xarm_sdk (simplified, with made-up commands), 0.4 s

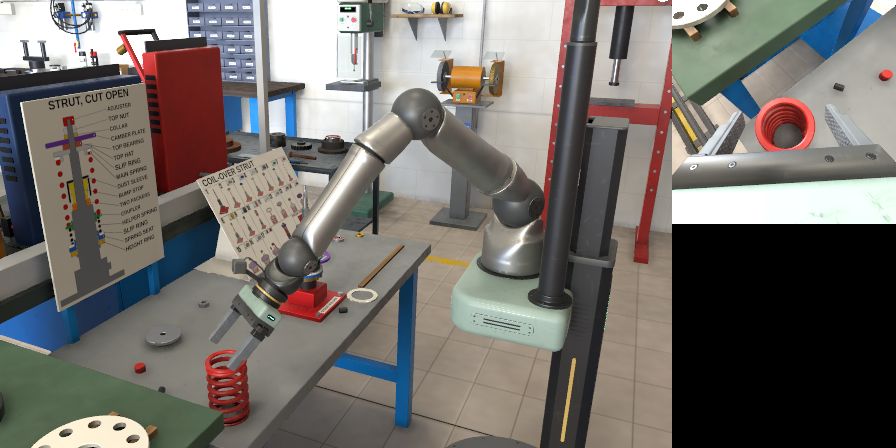R 464 577 867, 42 57 -71, 81 -59 0, 98. Base. Camera -172 1387 1483, 41 -84 -34, -90 -44 -1
arm.set_servo_cartesian([464.0, 576.9, 867.0, -179.9, -45.1, 53.8])
arm.set_gripper_position(755)
base.move(0.0, 0.0, 0.0)

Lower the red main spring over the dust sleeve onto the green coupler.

arm.set_servo_cartesian([461.9, 575.8, 832.7, -179.9, -45.1, 53.9])
base.move(0.0, 0.1, 0.0)
